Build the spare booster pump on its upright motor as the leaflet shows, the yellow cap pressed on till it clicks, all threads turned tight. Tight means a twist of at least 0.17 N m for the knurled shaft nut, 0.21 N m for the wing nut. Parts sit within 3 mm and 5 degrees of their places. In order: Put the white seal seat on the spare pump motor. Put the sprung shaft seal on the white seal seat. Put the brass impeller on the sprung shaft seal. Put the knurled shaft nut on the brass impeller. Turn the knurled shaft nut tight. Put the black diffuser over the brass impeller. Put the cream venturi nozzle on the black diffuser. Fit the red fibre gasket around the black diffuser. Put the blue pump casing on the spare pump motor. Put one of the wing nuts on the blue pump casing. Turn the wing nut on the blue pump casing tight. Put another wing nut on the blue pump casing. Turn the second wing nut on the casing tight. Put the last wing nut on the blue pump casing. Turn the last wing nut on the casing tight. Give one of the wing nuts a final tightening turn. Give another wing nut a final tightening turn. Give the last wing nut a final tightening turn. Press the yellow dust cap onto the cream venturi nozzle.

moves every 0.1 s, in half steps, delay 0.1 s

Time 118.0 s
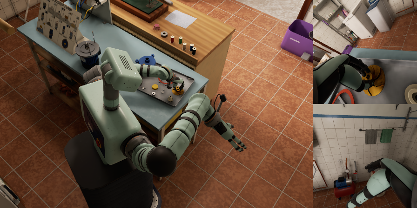C552 R573737400568571518527498404081t513490603i518589604m503590605e499697353 L531851559500600500408500460016t512475604i520447605m506446605e436803556

L492450503502498496500
L474428508503494492500t501492498i499505499m500504499
L455416515507488490500
L437416522509484487500t501490497i499506498m500505498
L426422527509482485500t501489497i499507498m499506498
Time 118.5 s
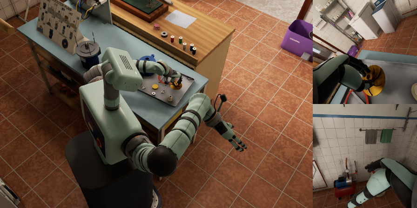C552 R573737400568571518527498404081t513490603i518589604m503590605e499697353 L524835562506600505412508454016t513475604i520446605m506446605e425797561

L420428531509480485500t501488497
L418434533511478487500
L414440534511476489500m500505498
L412442534509476489500
L412444536509476491500
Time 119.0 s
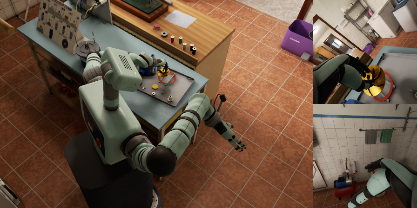C552 R573737400568571518527498404081t513490603i518589604m503590605e499697353 L502817571517597517425524439015t513475605i520447605m505447605e401785563

L410448536510474493500
L408450536508474496500
L408452536508474497500
L408454536508474497500
L406456538506474500500
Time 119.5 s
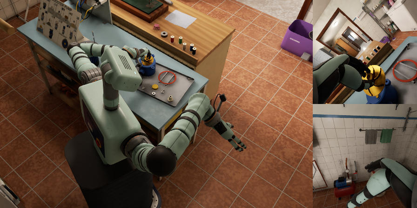C552 R573737400568571518527498404081t513490603i518589604m503590605e499697353 L477803581518594528442533425015t513475605i520447605m505447605e379771556

L406458538504472502500
L406458540504472502500
L404460540504472502500
L402464540500472504500
L402466540498472504500
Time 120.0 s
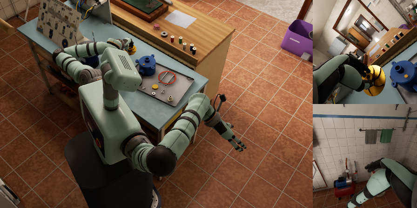C552 R573737400568571518527498404081t513490603i518589604m503590605e499697353 L451793592510594534462535414015t513475605i520447605m505447605e365775543

L402468542496472502500
L400472542494472502500
L400476542492470503500
L401478544490470501500
L399482545488472501500
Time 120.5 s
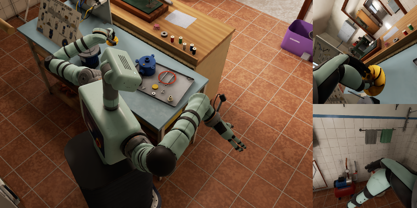C552 R573737400568571518527498404081t513490603i518589604m503590605e499697353 L424786604500596529485528405015t513475605i520447605m505447605e358775534

L399488545484472501500
L399494545484472499500
L398506543482472497500t500488496
L402520542480472495500
L416544537480476495500
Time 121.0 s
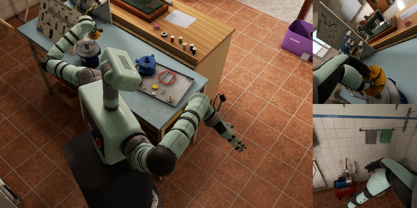C552 R573737400568571518527498404081t513490603i518589604m503590605e499697353 L396787615497599512510512401015t513475604i520447605m505447605e356772533

L432562528482480495500
L459562515490488497500
L482554505496494500500
L494530498
hold
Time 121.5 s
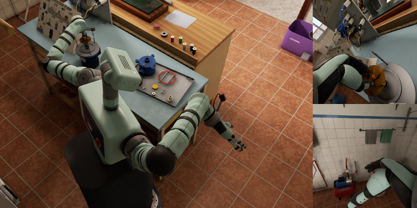C552 R573737401568571518527498404081t513490603i518589604m503590605e499697353 L384802621500600500523500403015t512475604i520447605m505447605e357776533

hold
L500496498
hold
L500498500500502500500
hold
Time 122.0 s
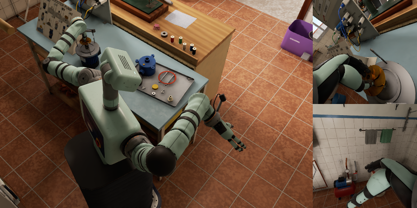C552 R573737400568571517527498404081t513490603i518589604m503590605e499697353 L384803621500600500522500403015t512475604i520447605m505447605e357777533

L502498498
L502500498
L500502498
L500500498
L500500496
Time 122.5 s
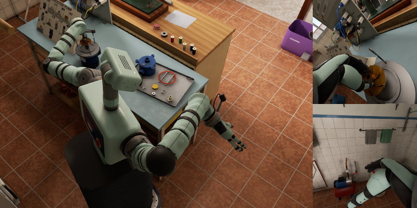C552 R573737400568571517527498404081t513490603i518589604m503590605e499697353 L384804621500600500522500402015t512475604i520447605m505447605e358777533

L500500496
L502502498
L500506498
L500508498
L500506498
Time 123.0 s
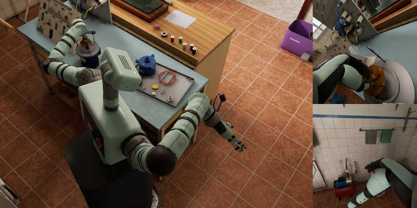C552 R573737400568571518527498404081t513490603i518589604m503590605e499697353 L384807621500600500522500402015t512475604i520447605m505447605e358779532

L500506498
L500506498
L500508498
L500494498
hold
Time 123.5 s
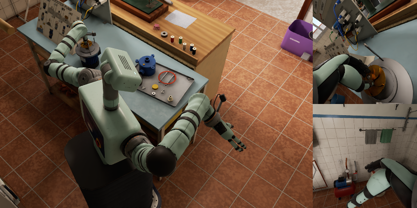C552 R573737400568571518527498404081t513490603i518589604m503590605e499697353 L384808621500600500522500402015t512475604i520447605m505447605e358779532

hold
hold
hold
hold
L500490500
L500484500
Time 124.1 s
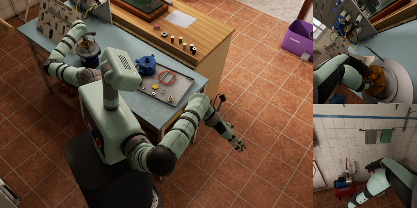C552 R573737400568571518527498404081t513490603i518589604m503590605e499697353 L384808621500600500522500402015t512475604i520447605m505447605e358779532

L500486498
hold
hold
hold
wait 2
L502494496
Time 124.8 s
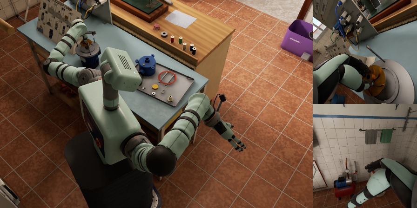C552 R573737400568571518527498404081t513490603i518589604m503590605e499697353 L384807621500600500522500402015t512475604i520447605m505447605e358778532

hold
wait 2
L502496498
L502498496
L502498496t502489497i498507498
L502500496
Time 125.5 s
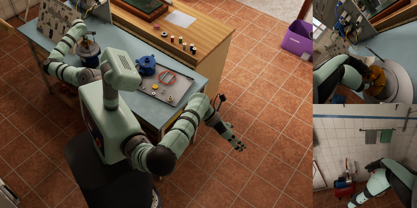C552 R573737400568571517527498404081t513490603i518589604m503590605e499697353 L384807620500600500522500402015t512475604i520447605m505447605e358779532

L502502498
L500504498
L500506498
L500506496
L500504496
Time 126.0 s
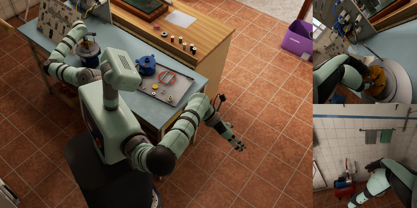C552 R573737401568571517527498404081t513490603i518589604m503590605e499697353 L384809620500600500522500402015t513475604i520447605m505447605e358780532

L502502498
L502502498
L500500496
L500500496
L500502498
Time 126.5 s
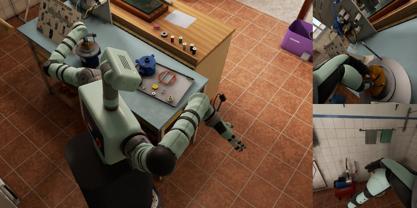C552 R573737400568571517527498404081t513490603i518589604m503590605e499697353 L384811620500600500522500402015t513475604i520447605m505447605e358781531

hold
hold
L502498498
Lt500489497
L500496498
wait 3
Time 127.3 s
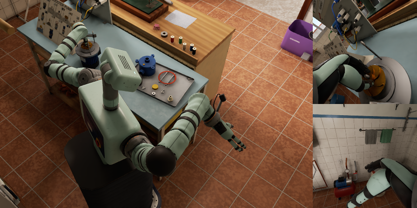C552 R573737400568571518527498404081t513490603i518589604m503590605e499697353 L384811620500600500522500402015t512475604i520447605m505447605e358781531

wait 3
Lt500495499i500503499m500502499
L502494498t500501500i500499500m500499500
hold
Lt500501500i500498500m500498500
Lt500502500i500498500m500498500
Lt500503500i500497500m500497500
Lt500507500i500493500m500493500
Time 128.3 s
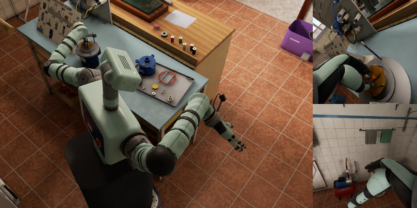C552 R573737400568571518527498404081t513490603i518589604m503590605e499697353 L384811620500600500522500402021t512478605i520444605m505444605e358781532

hold
hold
hold
L500468496502502500500t501500500i500501500m501500500
L504438494i500501500
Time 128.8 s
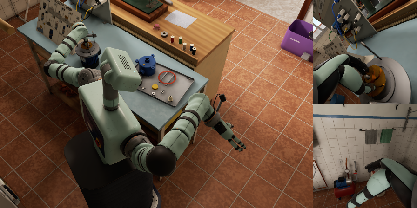C552 R573737400568571517527498404081t513490603i518589604m503590605e499697353 L384810620500600500522500402034t512484605i520438605m505438605e357780532

L513418489506506502500
L525410482512512505500
L538420472516520507500
L550438465518526507500
L556458462518530507500
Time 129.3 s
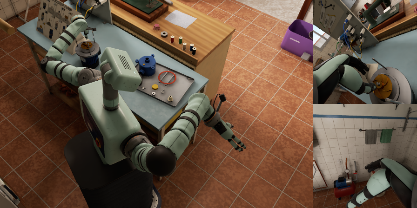C552 R573737400568571517526498404081t513490603i518589604m503590605e499697353 L391790616496599511510511401033t513483605i520438605m506438605e355774530

L558474462516530507500
L560486462516530507500
L560496460514532507500
L561504458512534505500
L564508460512534505500
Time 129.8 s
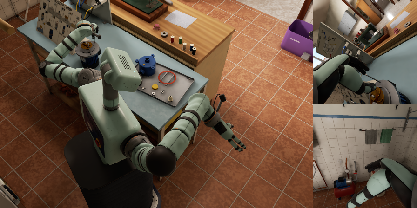C552 R573737400568571517527498404081t513490603i518589604m503590605e499697353 L407785606495596528479527406033t513483605i520438605m506438605e354779526

L564512460510534505500
L565518458508534505500
L565522458508534505500e510530495
L565524458506536506500e510528497
L567528458502536504500e510522501
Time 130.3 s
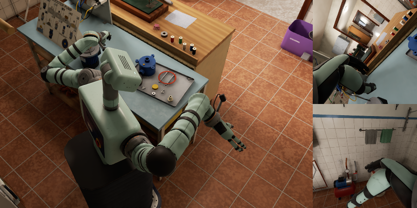C552 R573737400568571518527498404081t513490603i518589604m503590605e499697353 L425790596500592539449533421033t513484605i520438605m506438605e356786525

L567530458502536504500
L567532458500536504500
L568534460498536504500
L570536467498536506500
L572538473496536506500
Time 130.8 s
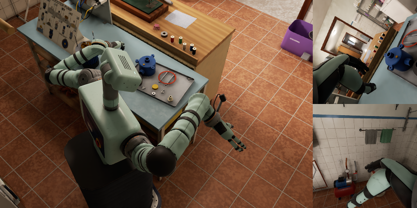C552 R573737400568571518527498404081t513490603i518589604m503590605e499697353 L445800585508592539424531443033t513484605i520439605m506438605e360789529

L573540475494536504500
L572542473492536504500
L570542469490534507500e537500546
L568542468490534507500e541500545
L568542464490534507500e543498545
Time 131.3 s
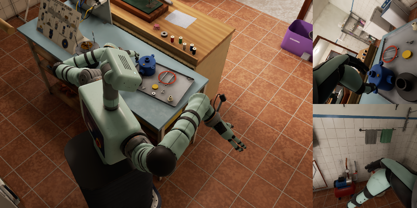C552 R573737400568571518527498404081t513490603i518589604m503590605e499697353 L465812577514595529407523470033t513483605i520439605m506438605e369790541

L566542462489534509500e549496547
L562544460487534511500
L559544458487532511500
L555546456487532511500
L551546457487530511500
